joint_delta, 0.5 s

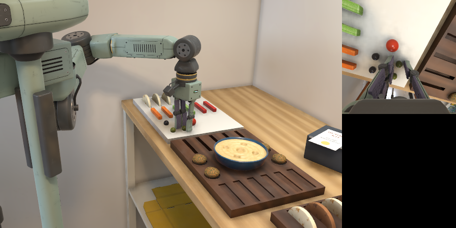R joints -44 100 81 117 77 93 117, 632 -117 38, 0 0 -100, -20 -98 0, 26. Torso joints 618. Base. Camera -270 -729 517, 74 55 -38, 60 -80 2

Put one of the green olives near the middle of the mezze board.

R500500500500500500500488 B500500500
